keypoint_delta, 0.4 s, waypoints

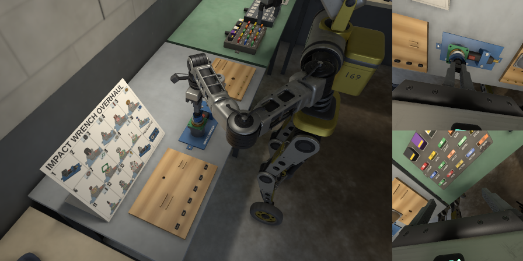R 375 722 1320, 0 100 0, 81 0 59, 110. L 5 746 698, -1 100 0, 41 0 91, 12. Base. Camera 911, 0 79 62, 100 0 0

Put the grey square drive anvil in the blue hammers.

R500500500501500499500500501 L499499500508500514496500486 B500500500
